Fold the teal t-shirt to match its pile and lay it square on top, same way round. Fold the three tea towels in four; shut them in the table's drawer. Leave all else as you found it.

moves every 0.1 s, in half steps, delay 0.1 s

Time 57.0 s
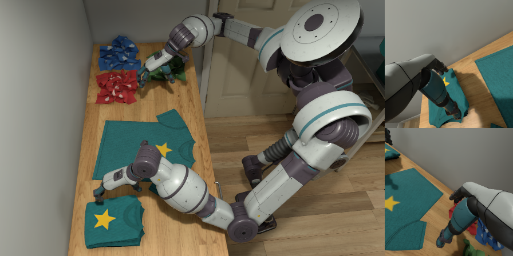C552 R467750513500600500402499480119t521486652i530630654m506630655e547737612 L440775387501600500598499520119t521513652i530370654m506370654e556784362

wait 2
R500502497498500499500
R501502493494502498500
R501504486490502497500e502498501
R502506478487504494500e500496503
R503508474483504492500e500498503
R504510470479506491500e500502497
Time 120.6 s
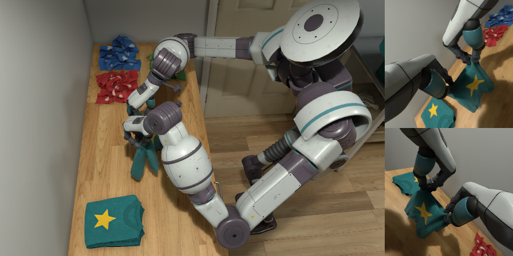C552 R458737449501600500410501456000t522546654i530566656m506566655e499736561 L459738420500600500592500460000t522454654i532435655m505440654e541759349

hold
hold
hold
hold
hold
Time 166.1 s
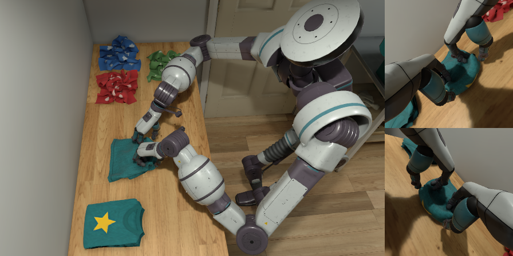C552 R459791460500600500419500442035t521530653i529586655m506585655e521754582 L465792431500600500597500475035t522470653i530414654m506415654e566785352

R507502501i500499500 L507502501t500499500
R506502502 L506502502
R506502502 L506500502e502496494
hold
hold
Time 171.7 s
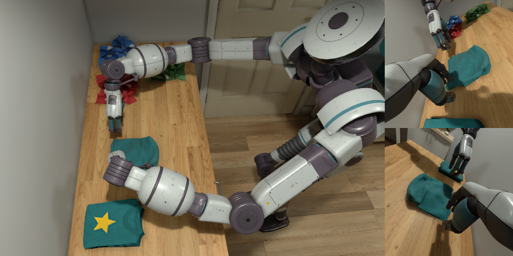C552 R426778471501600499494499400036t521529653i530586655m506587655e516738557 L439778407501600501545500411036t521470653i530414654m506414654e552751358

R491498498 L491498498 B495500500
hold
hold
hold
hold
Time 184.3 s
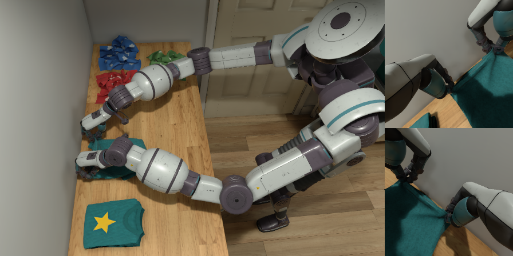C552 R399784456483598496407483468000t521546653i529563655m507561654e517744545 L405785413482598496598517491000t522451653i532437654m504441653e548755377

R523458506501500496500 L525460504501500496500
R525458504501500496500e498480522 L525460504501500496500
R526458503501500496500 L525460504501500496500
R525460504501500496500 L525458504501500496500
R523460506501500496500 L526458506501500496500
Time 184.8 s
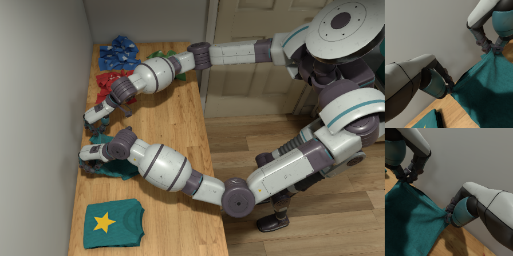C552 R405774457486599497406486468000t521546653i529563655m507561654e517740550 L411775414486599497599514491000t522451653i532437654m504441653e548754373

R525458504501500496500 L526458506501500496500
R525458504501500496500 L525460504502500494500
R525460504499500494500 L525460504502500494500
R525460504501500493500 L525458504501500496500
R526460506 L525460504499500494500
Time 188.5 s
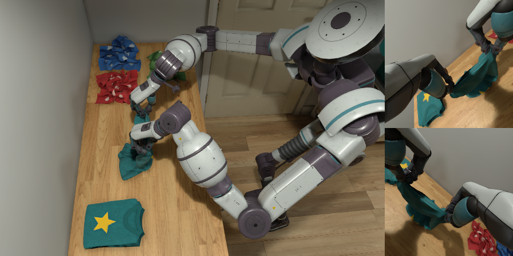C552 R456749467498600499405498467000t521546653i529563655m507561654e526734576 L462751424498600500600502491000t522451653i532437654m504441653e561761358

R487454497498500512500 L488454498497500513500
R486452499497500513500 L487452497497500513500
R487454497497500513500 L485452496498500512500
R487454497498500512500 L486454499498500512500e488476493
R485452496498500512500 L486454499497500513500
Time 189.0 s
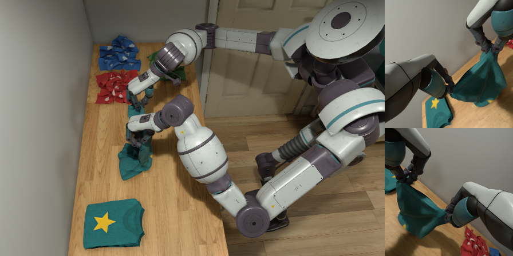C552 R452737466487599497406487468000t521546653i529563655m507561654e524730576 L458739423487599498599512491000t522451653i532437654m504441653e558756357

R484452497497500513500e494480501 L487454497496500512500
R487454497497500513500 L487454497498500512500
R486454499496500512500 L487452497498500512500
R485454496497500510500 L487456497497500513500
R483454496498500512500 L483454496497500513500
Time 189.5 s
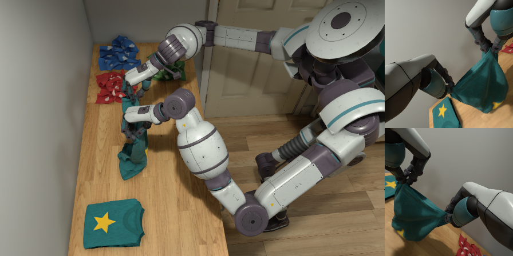C552 R448725465477597495408477468000t521546653i529563655m507561654e523726575 L454727422477597495597522490000t522451653i532437654m504441653e555750356

R481456495497500513500 L480456497498500512500
R478456495497500513500 L478456495498500512500
R477456497497500513500 L478458495497500513500
R477456497497500513500e494482495 L478456495497500513500
R480458497497500513500 L478456495497500513500
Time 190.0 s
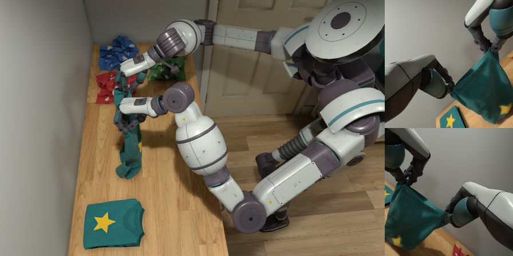C552 R442714464467594493411466469000t521546653i529563655m507561654e521723573 L448716421467594493594532490000t522450653i532437654m504441653e553745357

R480456497497500513500 L481456495497500513500
R478456495498500512500 L480458497497500513500
R478456495498500512500 L478456495497500513500
R479456494497500513500 L478456495497500513500
R478456495497500513500 L478456495497500513500
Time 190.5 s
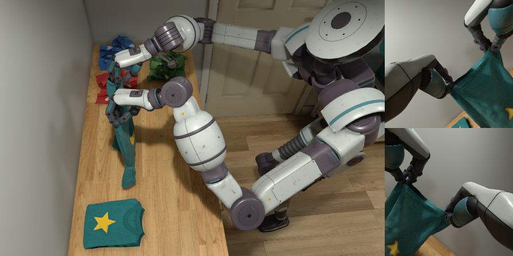C552 R437702463458590492415457469000t521546653i529563655m507561654e519720571 L442704420457590491590542489000t522450653i532437654m504441653e550741357

R475458496497500513500 L478458495498500512500
R471466495497500510500e493486492 L471464495498500509500
R465474492498500509500 L465474492499500507500
R458476492498500506500 L458476492499500507500e490480502
R456478491498500506500 L458480489499500507500
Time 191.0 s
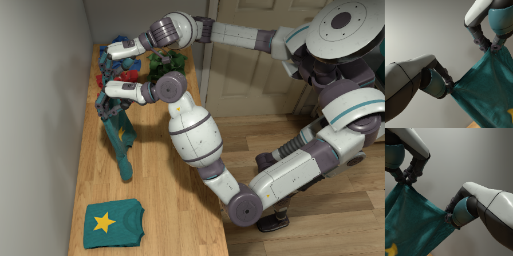C552 R429693461450586490419449470000t521546653i529563655m507561654e517717568 L435695418450586489586549488000t521450653i532437654m504441653e547736359

R458478492499500507500 L459478490498500509500
R461478491499500507500 L461476491
R462476493498500509500 L461476491499500507500
R462478493 L462478493499500507500
R474488497499500504500 L475488496
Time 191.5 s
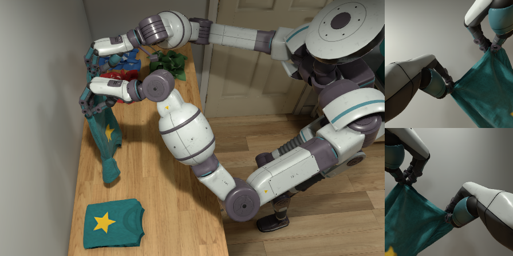C552 R418687459445583489422445471000t521546653i529563655m507561654e514715563 L424689416445583489584553488000t521450653i532437654m504441653e544731361

R490494497
L501500498499500502500
L503498500
hold
hold
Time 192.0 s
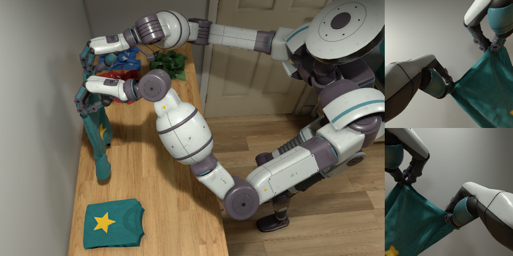C552 R416686458444582489423444471000t521546653i529563655m507561654e514714561 L422688415444582488583555487000t521450653i532437654m504441653e543730362

hold
hold
hold
hold
hold
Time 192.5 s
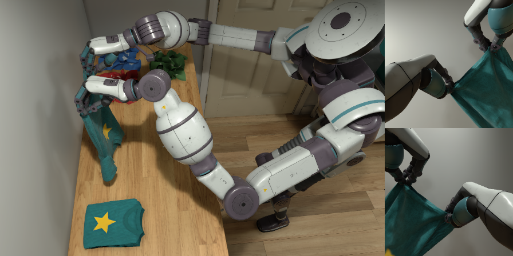C552 R416686458444582489423444471000t521546653i529563655m507561654e514714561 L422688415444582488583555487000t521450653i532437654m504441653e543730362

hold
hold
hold
hold
hold
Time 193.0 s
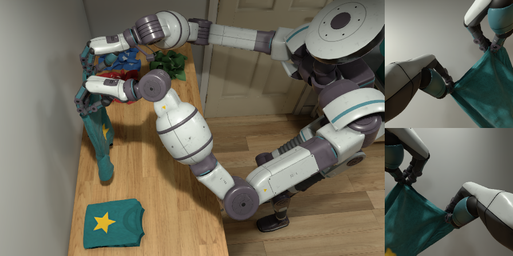C552 R416686458444582489423444471000t521546653i529563655m507561654e514714561 L422688415444582488583555487000t521450653i532437654m504441653e543730362

hold
hold
hold
hold
hold
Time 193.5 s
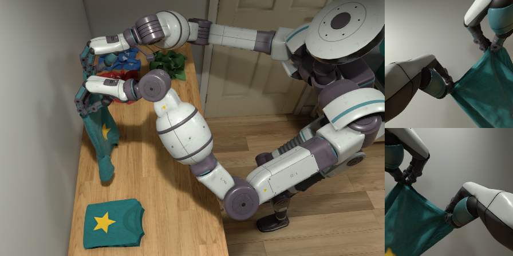C552 R416686458444582489423444471000t521546653i529563655m507561654e514714561 L422688415444582488583555487000t521450653i532437654m504441653e543730362

hold
hold
hold
hold
hold
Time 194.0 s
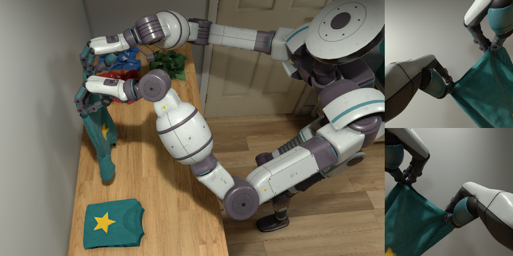C552 R416686458444582489423444471000t521546653i529563655m507561654e514714561 L422688415444582488583555487000t521450653i532437654m504441653e543730362

hold
hold
hold
hold
hold
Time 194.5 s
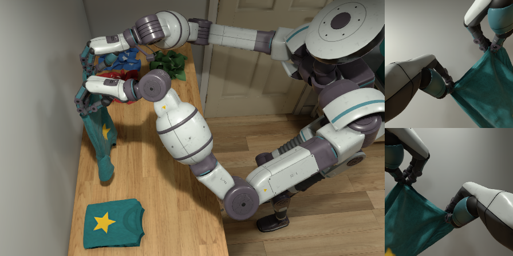C552 R416686458444582489423444471000t521546653i529563655m507561654e514714561 L422688415444582488583555487000t521450653i532437654m504441653e543730362

hold
hold
hold
hold
hold
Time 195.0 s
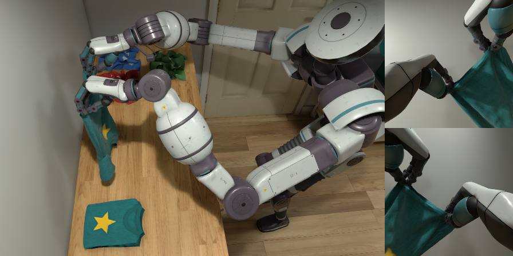C552 R416686458444582489423444471000t521546653i529563655m507561654e514714561 L422688415444582488583555487000t521450653i532437654m504441653e543730362

hold
hold
hold
hold
hold
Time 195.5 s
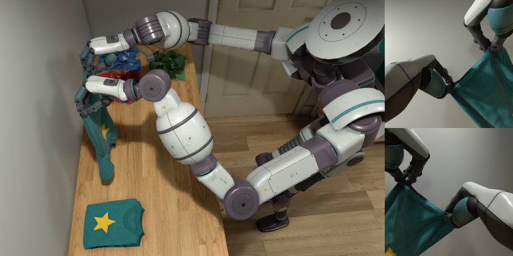C552 R416686458444582489423444471000t521546653i529563655m507561654e514714561 L422688415444582488583555487000t521450653i532437654m504441653e543730362

hold
hold
hold
hold
hold
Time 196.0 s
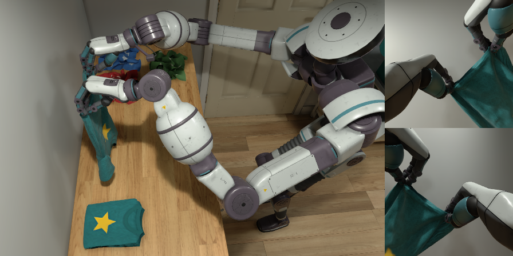C552 R416686458444582489423444471000t521546653i529563655m507561654e514714561 L422688415444582488583555487000t521450653i532437654m504441653e543730362

R484506497 L483506496
R467512494e494498485 L465512492
R453516491499500502500e494498482 L452516490
R452516492 L452516490502500501500
R455516492 L456514491
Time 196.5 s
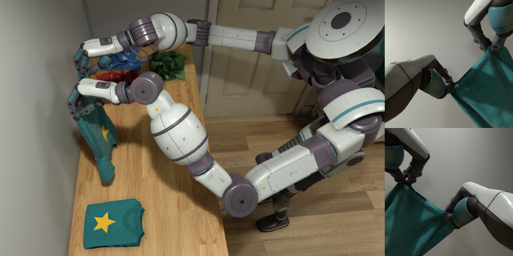C552 R409688457444582488423443471000t521546653i529563655m507561654e513714558 L415690414444582488583554487000t521450653i532437654m504441653e542729363

R461516491 L461514491
R478514495 L478512495
R497518500 L497516497
R509518502 L509516502
R510514503 L509516502
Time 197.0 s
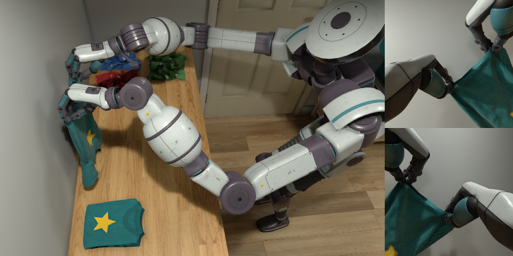C552 R403693455444582488423443471000t521546653i529563655m507561654e512716555 L409694413444582489583555487000t521450653i532437654m504441653e541729366

R509516502 L509518502
R509520502 L510520500
R520528503501500496500 L520526503501500496500
R533532506502500491500e508508522 L533532506502500491500e513516484
R542534508502500488500e510506523 L541536510502500488500
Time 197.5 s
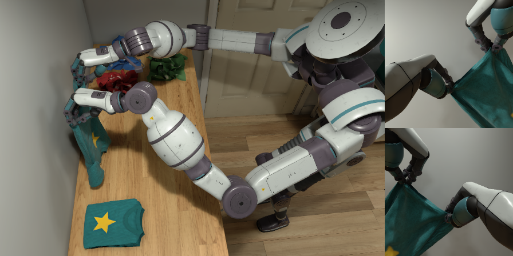C552 R407698456445583489422444471000t521546653i529563655m507561654e513719557 L412700413445583489583554488000t521450653i532437654m504441653e543733365

R541534510502500488500e510508523 L542534508502500488500
R541534510502500488500 L539536509503500490500
R541538507502500488500 L538540507502500488500
R538536507503500490500 L538538510502500488500
R539536509503500490500 L541536510502500488500
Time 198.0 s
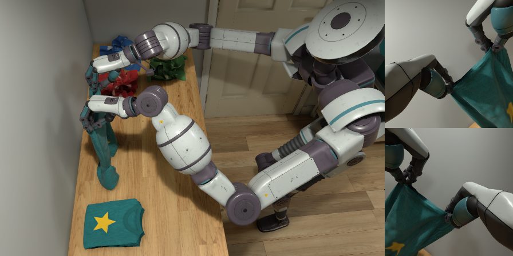C552 R418708458453587490417452471000t521546653i529563655m507561654e516722563 L423709415453588490588546488000t521450653i532437654m504441653e547739361

R542538508502500488500 L542538508502500488500
R542536508502500488500 L541534507502500488500
R539534509502500488500 L539536509503500487500
R539538509503500487500e511504519 L538538507503500487500
R538540507503500490500e512504520 L539538509503500490500
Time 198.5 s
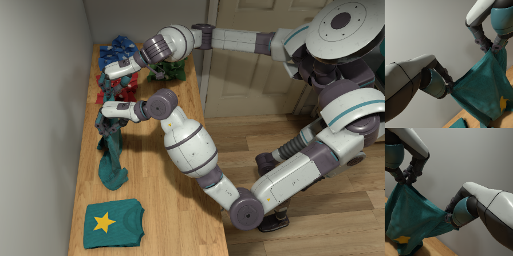C552 R428717461461592491413460470000t521546653i529563655m507561654e519726568 L434719418461592492592538489000t521450653i532437654m504441653e551745359

R539538509502500491500 L539540509502500491500
R539540509502500491500 L539542509501500493500
R539540509502500491500 L537540509501500493500
R538540507502500491500 L537540509502500491500
R538540507502500491500 L538540507502500491500
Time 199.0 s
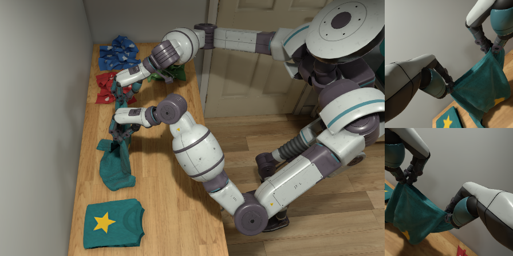C552 R439727463468594493411467469000t521546653i529563655m507561654e522729573 L444729420467594493594532490000t522450653i532437654m504441653e556751357

R538540507502500491500 L539542509502500491500
R539538509501500493500 L538542507502500491500e519520489
R539540509501500493500 L539540509502500491500
R539540509502500491500e515508520 L538540507501500493500
R538540507503500493500 L539540509501500493500
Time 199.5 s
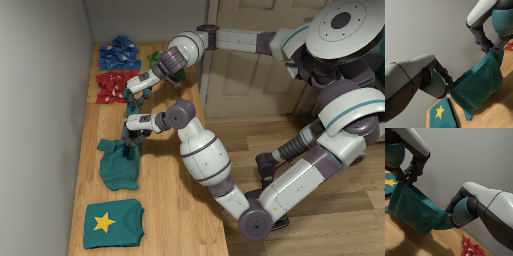C552 R448737465473596494409472469000t521546653i529563655m507561654e526733578 L453739422473596495596526491000t522450653i532437654m504441653e561757355

R538540507503500493500 L538540507502500491500
R539542509502500491500 L539542509502500491500
R539540509502500491500 L537540509502500491500
R539542509502500491500 L538540510502500491500
R538540507501500493500 L538540507501500493500
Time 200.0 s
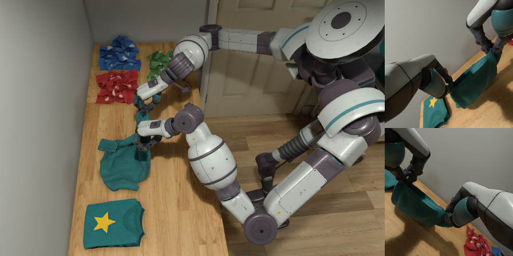C552 R459748467480598496407480468000t521546653i529563655m507561654e530736582 L464750424480598496598520491000t522450653i532437654m504441653e567764354

R538540507501500493500 L539542506501500493500
R539540509502500491500e515506517 L538542507502500491500
R539540509502500491500 L539540509502500491500
R539540509502500491500 L538540510502500491500
R538540507502500491500 L539540509501500493500
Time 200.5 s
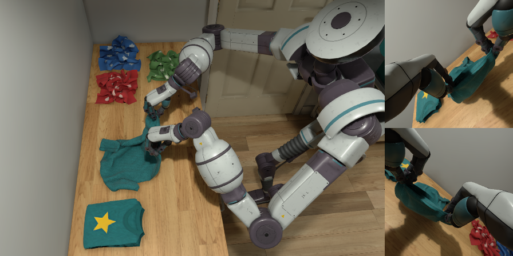C552 R469759469486599497406486468000t521546653i529563655m507561654e535739586 L474760426486599498599514491000t522450653i532437654m504441653e573770352

R538540507502500491500 L538540507501500493500
R539540509502500491500 L538540507502500491500e523516490
R539540509501500493500 L538540507502500491500
R535536508501500496500 L535536508501500493500
R531532507501500496500 L532534508
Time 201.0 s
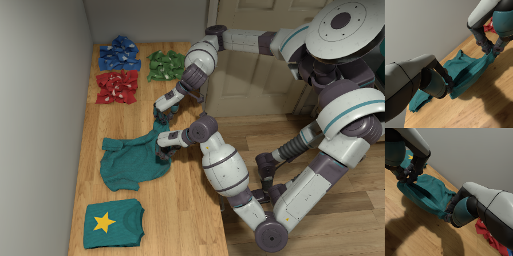C552 R479769471493600498405492468000t521546653i529563655m507561654e539743590 L485771428493600499599507491000t522450653i532437654m504441653e580775351

R531528507 L529530505500500497500
R531530507501500496500e513502513 L531530507501500496500
R531528507 L531528507
R531530507 L531530507500500497500
R532530505501500496500 L531530507500500497500
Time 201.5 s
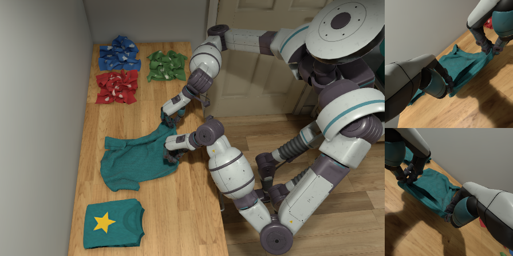C552 R487777473495600499405495468000t521546653i529563655m507561654e543745593 L492778430495600499600505491000t522450653i532437654m504441653e586779350

R531528507 L529528505501500496500
R531528507 L529530505
R531530507500500497500 L531530507
R529530505501500496500 L532530508500500497500
R531530507 L531530507501500496500
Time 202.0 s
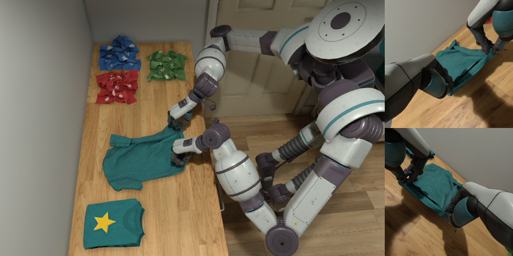C552 R495784475497600499405497468000t521546653i529563655m507561654e547747596 L500786432497600500600503491000t522450653i532437654m504441653e593783349

R531530507 L529530505
R531528507500500497500 L529530505500500497500
R529522505 L529522505
R525514504501500498500e508496509 L526516506
R523512506 L523512506
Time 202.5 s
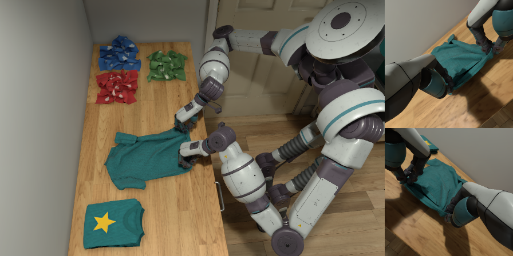C552 R502791476499600499405499468000t521546653i529563655m507561654e552750598 L508793433500600500600500492000t522450653i532437654m504441653e599787349

R522510505 L523512506
R525514504 L525514504
R525512504 L523510503
R525512504 L522510505
R523512506 L522512505e513502493
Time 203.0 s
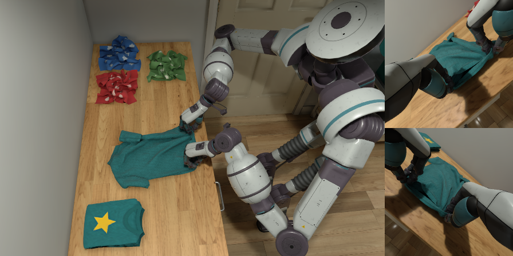C552 R508794478499600500405499468000t521546653i529563655m507561654e554750600 L514795435499600500600501492000t522450653i532437654m504441653e604788348

R515506504 L515508504
hold
hold
hold
hold
